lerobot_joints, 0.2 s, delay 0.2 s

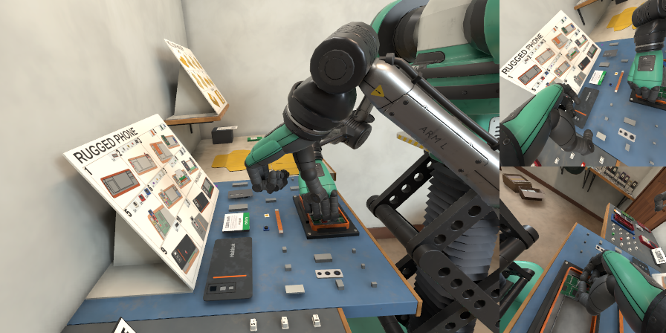R joints 19 23 -44 115 55 -81 -31, 292 34 23, -16 1 -99, 4 100 0, 0, tips 18 38 106, 19 53 108, 6 43 74, -10 41 65, -22 40 59. L joints 14 29 4 126 59 -99 -11, 404 198 167, -11 -11 -99, -75 66 1, 36, tips 15 -12 112, 15 -82 113, 6 -44 74, -10 -40 66, -22 -39 59. Torso joints 286. Base. Camera 450 574 349, 3 -95 -32, -100 0 -8
{"right_j1.pos": 18.8, "right_j2.pos": 22.8, "right_j3.pos": -44.3, "right_j4.pos": 114.7, "right_j5.pos": 55.0, "right_j6.pos": -80.7, "right_j7.pos": -31.4, "right_grip.pos": 0, "right_thumb_x.pos": 17.8, "right_thumb_y.pos": 37.9, "right_thumb_z.pos": 106.3, "right_index_x.pos": 19.4, "right_index_y.pos": 52.9, "right_index_z.pos": 108.1, "right_middle_x.pos": 6.3, "right_middle_y.pos": 43.2, "right_middle_z.pos": 73.7, "right_ring_x.pos": -10.1, "right_ring_y.pos": 40.7, "right_ring_z.pos": 65.4, "right_little_x.pos": -21.6, "right_little_y.pos": 39.6, "right_little_z.pos": 59.0, "left_j1.pos": 13.8, "left_j2.pos": 28.7, "left_j3.pos": 4.2, "left_j4.pos": 125.8, "left_j5.pos": 59.1, "left_j6.pos": -99.0, "left_j7.pos": -11.2, "left_grip.pos": 37, "left_thumb_x.pos": 15.1, "left_thumb_y.pos": -11.9, "left_thumb_z.pos": 112.0, "left_index_x.pos": 14.9, "left_index_y.pos": -81.8, "left_index_z.pos": 112.6, "left_middle_x.pos": 6.3, "left_middle_y.pos": -43.5, "left_middle_z.pos": 73.9, "left_ring_x.pos": -10.1, "left_ring_y.pos": -40.3, "left_ring_z.pos": 66.0, "left_little_x.pos": -21.7, "left_little_y.pos": -38.8, "left_little_z.pos": 59.1, "t1.pos": 285.6, "forward.pos": 0.0, "left.pos": 0.0, "turn_left.pos": 0.0}

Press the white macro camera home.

{"right_j1.pos": 18.5, "right_j2.pos": 22.9, "right_j3.pos": -44.6, "right_j4.pos": 113.9, "right_j5.pos": 54.8, "right_j6.pos": -79.9, "right_j7.pos": -32.1, "right_grip.pos": 0, "right_thumb_x.pos": 17.8, "right_thumb_y.pos": 42.1, "right_thumb_z.pos": 106.4, "right_index_x.pos": 19.0, "right_index_y.pos": 51.2, "right_index_z.pos": 107.2, "right_middle_x.pos": 6.3, "right_middle_y.pos": 43.2, "right_middle_z.pos": 73.9, "right_ring_x.pos": -10.2, "right_ring_y.pos": 41.0, "right_ring_z.pos": 65.3, "right_little_x.pos": -20.8, "right_little_y.pos": 39.7, "right_little_z.pos": 58.3, "left_j1.pos": 13.8, "left_j2.pos": 28.7, "left_j3.pos": 4.2, "left_j4.pos": 125.7, "left_j5.pos": 59.1, "left_j6.pos": -99.0, "left_j7.pos": -11.2, "left_grip.pos": 37, "left_thumb_x.pos": 14.6, "left_thumb_y.pos": -12.1, "left_thumb_z.pos": 111.7, "left_index_x.pos": 14.8, "left_index_y.pos": -81.9, "left_index_z.pos": 112.5, "left_middle_x.pos": 6.3, "left_middle_y.pos": -43.6, "left_middle_z.pos": 74.0, "left_ring_x.pos": -10.4, "left_ring_y.pos": -40.4, "left_ring_z.pos": 65.5, "left_little_x.pos": -21.5, "left_little_y.pos": -38.9, "left_little_z.pos": 59.2, "t1.pos": 285.5, "forward.pos": 0.2, "left.pos": 0.2, "turn_left.pos": 0.0}
